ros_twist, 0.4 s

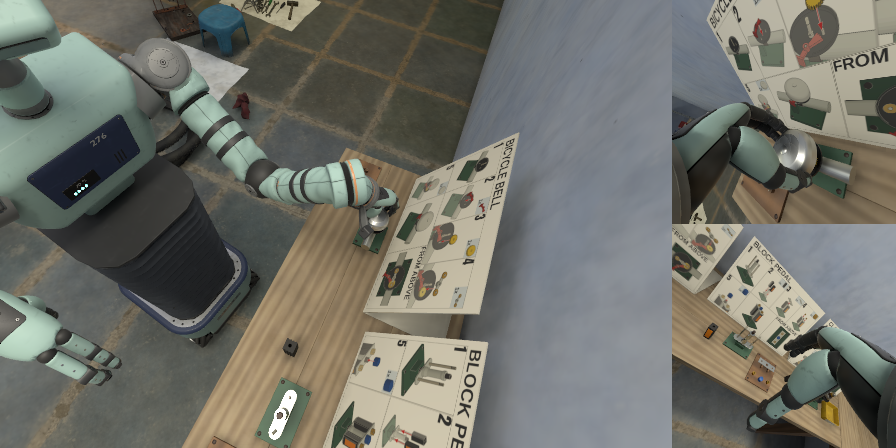R 458 -195 346, 0 0 -100, 100 0 0, 81, tips 13 -10 103, 18 89 104, 3 90 105. L 629 278 122, 0 -1 -100, -44 -90 0, 52, tips 13 -6 104, 18 -70 105, 3 -71 105. Base. Camera 708 -102 751, -20 43 -88, 84 54 7

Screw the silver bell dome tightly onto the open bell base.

right_twist: {linear: {x: 0.000, y: 0.000, z: 0.000}, angular: {x: 0.00, y: 0.00, z: 0.00}}
right_gripper: {position: 0.081}
right_thumb: {thumb_x: 0.000, thumb_y: 0.000, thumb_z: 0.000}
right_index: {index_x: 0.000, index_y: 0.000, index_z: 0.000}
right_middle: {middle_x: 0.000, middle_y: 0.000, middle_z: 0.000}
left_twist: {linear: {x: -0.004, y: 0.021, z: -0.015}, angular: {x: 0.00, y: 0.01, z: 0.19}}
left_gripper: {position: 0.037}
left_thumb: {thumb_x: 0.000, thumb_y: 0.000, thumb_z: 0.000}
left_index: {index_x: 0.000, index_y: 0.000, index_z: 0.000}
left_middle: {middle_x: 0.000, middle_y: 0.000, middle_z: 0.000}
cmd_vel: {linear: {x: 0.000, y: 0.000}, angular: {z: 0.000}}
